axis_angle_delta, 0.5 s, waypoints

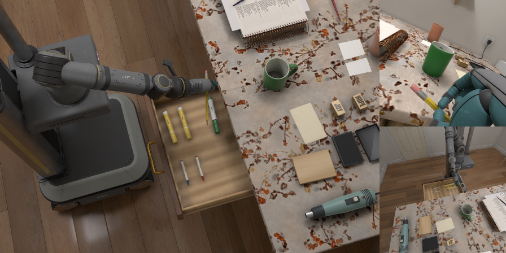R 503 -164 825, 31 28 -91, 91 -36 21, 0, tips 14 30 90, 16 44 92, 5 38 54. Camera 307 -861 2372, 6 35 -94, 96 -27 -4

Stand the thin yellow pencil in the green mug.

position: 13.2 -0.4 8.5; rotation: 0.61 -0.42 -0.67 37.7; thumb: 0.0 0.4 -0.1; index: 0.0 -0.4 -0.2; middle: 0.0 0.0 0.0
